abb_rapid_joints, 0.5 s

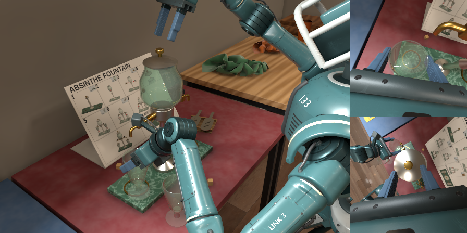R joints 123 -4 -64 39 -81 104 -5, 501 61 462, 22 38 -90, 87 -50 0, 50. L joints 48 54 -33 122 -130 83 37, 520 244 160, 70 -13 -70, -19 -98 0, 76. Torso joints 305. Base. Camera 144 844 709, 34 -79 -51, -92 -38 -1
T_ROB_R: MoveAbsJ [123.2,-3.9,-63.5,39.4,-81.0,103.9,-5.2], vmax, fine, tool0;
T_ROB_R: g_MoveTo 50.3;
T_ROB_L: MoveAbsJ [47.9,54.0,-33.1,122.5,-129.5,83.5,36.5], vmax, fine, tool0;
T_ROB_L: g_MoveTo 75.5;
Set_torso [305.0];
Set_base [0.0,0.0,0.0];

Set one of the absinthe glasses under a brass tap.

T_ROB_R: MoveAbsJ [123.2,-3.9,-63.5,39.6,-81.0,103.9,-5.1], vmax, fine, tool0;
T_ROB_L: MoveAbsJ [51.3,46.6,-37.6,117.2,-132.9,83.3,34.3], vmax, fine, tool0;
T_ROB_L: g_MoveTo 65.6;
Set_base [-0.2,0.1,0.0];
